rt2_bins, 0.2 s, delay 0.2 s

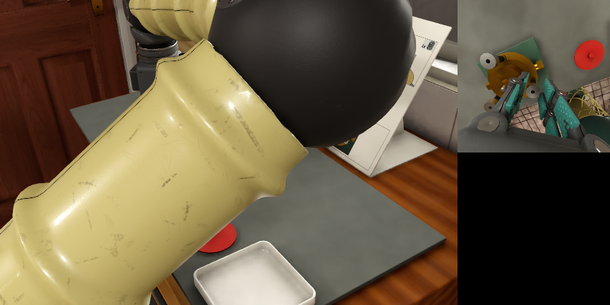R 650 -38 1000, 0 0 -100, -86 -51 -1, 30. Camera 197 -589 1405, 63 57 -53, 65 -76 -5

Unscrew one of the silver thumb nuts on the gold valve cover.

0 128 128 128 128 128 43 187
